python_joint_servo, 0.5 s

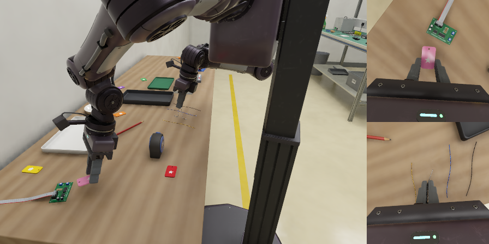R joints -15 19 -38 131 -37 -98 -100, 282 -46 64, 26 0 -97, -3 -100 -1, 2. L joints 61 93 -94 123 -57 -33 -13, 318 429 51, 17 23 -96, 80 -60 -1, 30. Torso joints 816. Base. Camera -82 790 456, 34 -82 -46, -92 -39 1
right.servo_j([-0.255, 0.329, -0.669, 2.285, -0.641, -1.710, -1.741])
right.gripper.move(0.002)
left.servo_j([1.064, 1.626, -1.640, 2.154, -1.003, -0.567, -0.219])
left.gripper.move(0.030)
torso.move(0.816)
base.move(0.000, 0.000, 0.000)

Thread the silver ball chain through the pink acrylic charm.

right.servo_j([-0.123, 0.329, -0.686, 2.377, -0.734, -1.665, -1.847])
right.gripper.move(0.006)
left.servo_j([1.125, 1.508, -1.524, 2.089, -1.123, -0.392, -0.656])
left.gripper.move(0.028)
